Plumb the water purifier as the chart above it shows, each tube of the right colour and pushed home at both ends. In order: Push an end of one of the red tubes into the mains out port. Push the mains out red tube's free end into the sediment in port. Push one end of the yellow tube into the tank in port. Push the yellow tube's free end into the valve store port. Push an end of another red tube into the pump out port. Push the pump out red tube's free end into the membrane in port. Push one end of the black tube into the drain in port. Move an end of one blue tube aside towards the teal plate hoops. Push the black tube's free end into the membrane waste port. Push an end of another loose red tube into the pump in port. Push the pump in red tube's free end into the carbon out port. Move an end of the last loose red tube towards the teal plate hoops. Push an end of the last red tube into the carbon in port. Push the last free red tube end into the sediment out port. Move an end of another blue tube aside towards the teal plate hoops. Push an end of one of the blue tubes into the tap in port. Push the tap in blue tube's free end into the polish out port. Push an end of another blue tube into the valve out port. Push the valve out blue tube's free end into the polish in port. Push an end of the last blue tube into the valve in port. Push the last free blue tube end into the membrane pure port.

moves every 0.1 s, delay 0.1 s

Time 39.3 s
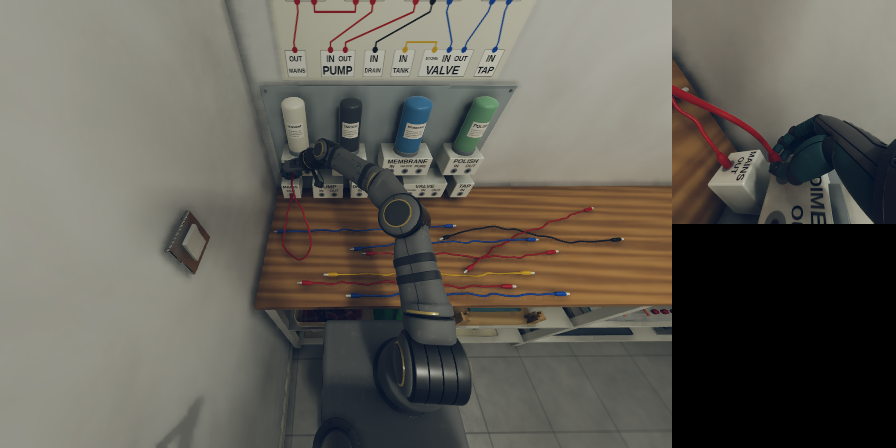C552 R462631408486589544402483503009t512529604i520551605m506550605e538588324 E500552

Rt502513495i498492497m499494497
Rt503515495i499491497m500493497
Rt503517494i499490496m500492497
Rt503519493i499489496
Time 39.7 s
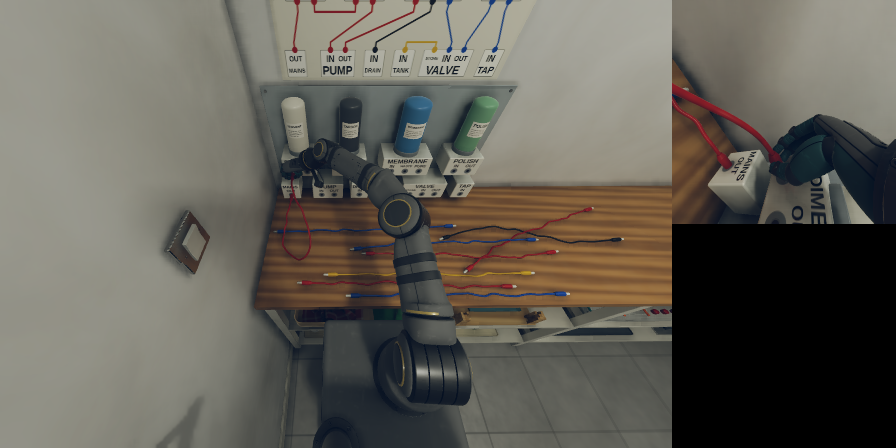C552 R462631408486589544402483503009t511529604i520551605m506550605e538588324 E500552

Rt502514495i499492497m499494498
R501500501t503516494i498491497m499493497
R501500504t503517493
R501500505t503519492i498490496m499492496
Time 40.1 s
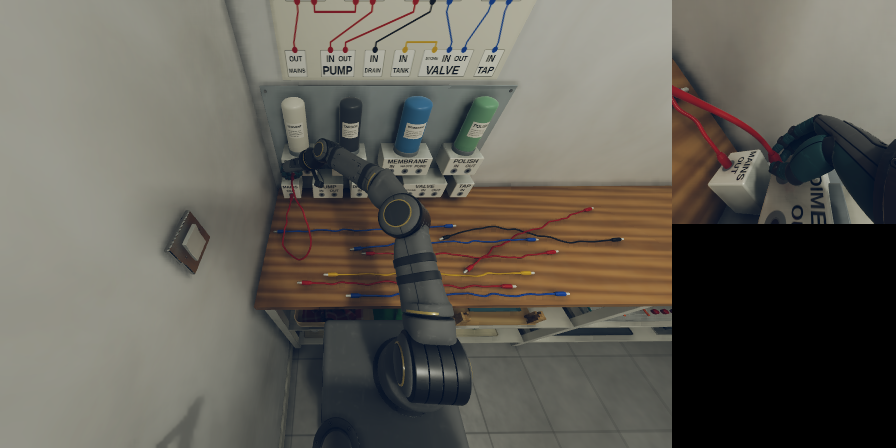C552 R462631408486589544402483503009t512529604i520551605m505550605e538588324 E500552

R501500506t503521491i498488495m499490495
R502501507t503523490i497486494m499489495
R502501507t503524489i497485494m499488494
R503501507
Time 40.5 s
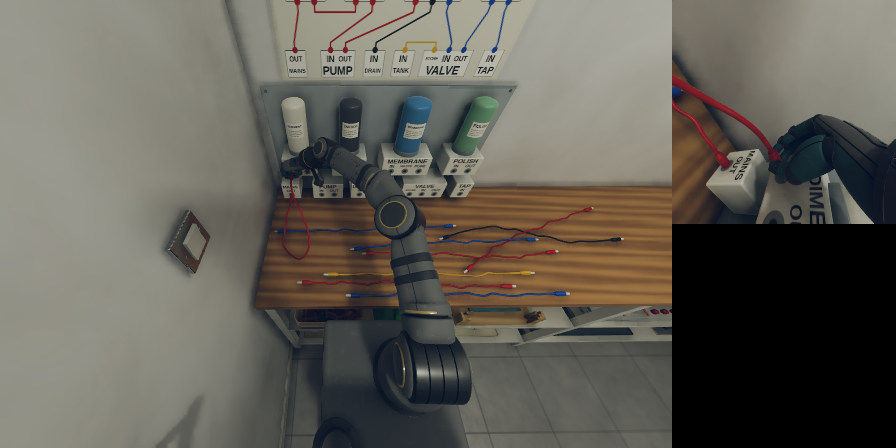C552 R462631410486589544402483502008t513530604i520552605m505550605e536589325 E500552

Rt502523489
hold
hold
R501500502t501517493i498489496m500491496
R501500499501501500500t500505499i500497499m500497499
